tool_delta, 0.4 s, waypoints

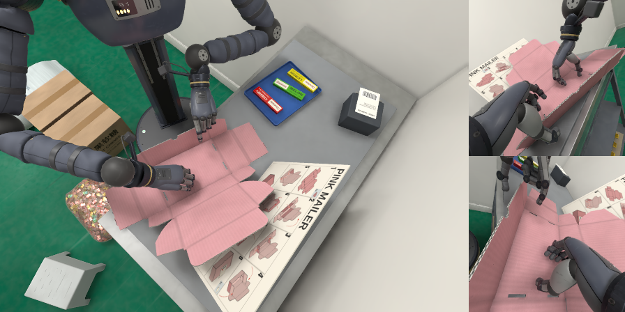R -140 742 186, 0 100 -1, 98 0 18, 51, tips 15 16 124, 21 82 125, 4 81 125, -12 83 121, -27 85 109. L -72 691 342, -3 94 -35, -21 33 92, 46, tips 16 -5 122, 15 -89 124, 6 -44 74, -10 -40 66, -22 -39 59. Camera 1617, 6 94 34, 100 -7 0

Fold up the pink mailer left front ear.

R501496512500501500502t499497501i499498500m500500500r500500500l500500500 L446513493485508481499t499500501i500500501m500500499r500500499l500500500
